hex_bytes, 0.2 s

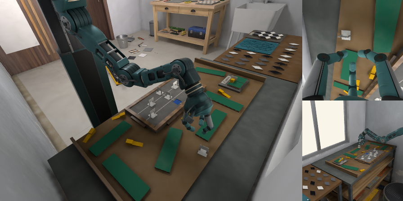R 156 473 390, 14 99 -9, -50 15 85, 32, tips 0 -24 152, 21 12 152, -21 12 152. Base. Camera 563, -4 64 77, 100 7 0

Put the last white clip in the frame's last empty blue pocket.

8BF63E83581F7F0855C88800800800800800800800800800800800800
